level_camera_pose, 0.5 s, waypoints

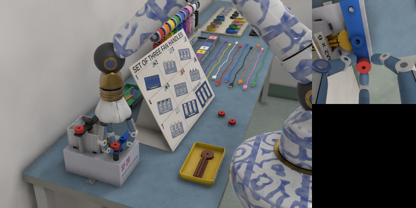R -108 587 825, 1 100 1, 45 0 -89, 30, tips 0 -23 147, 20 11 146, -20 12 147. Base. Camera 714, 0 49 87, 100 0 0
R473647456501600501545500411030t500500500i500500500m500500500 B500500500

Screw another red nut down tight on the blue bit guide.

R473646456500600501544500410009t500507500i495497500m504497500
